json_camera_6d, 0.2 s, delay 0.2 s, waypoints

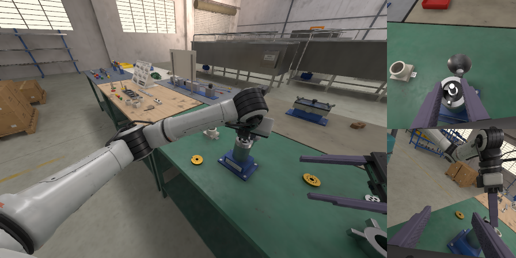R 298 121 330, -91 2 42, 22 -83 51, 82. L 209 23 516, 33 29 90, 87 28 -41, 37. Camera 491, 0 -82 -57
{"right": {"position": [0.298, 0.121, 0.330], "rotation": [-0.360, -0.558, -0.748, 0.216, -0.830, 0.515], "gripper": 0.082}, "left": {"position": [0.209, 0.023, 0.516], "rotation": [0.373, -0.915, 0.155, 0.866, 0.283, -0.412], "gripper": 0.037}}

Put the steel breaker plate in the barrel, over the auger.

{"right": {"position": [0.328, 0.124, 0.344], "rotation": [-0.423, -0.666, -0.615, 0.429, -0.745, 0.511], "gripper": 0.082}, "left": {"position": [0.170, -0.018, 0.488], "rotation": [0.378, -0.911, 0.162, 0.864, 0.285, -0.416], "gripper": 0.037}}
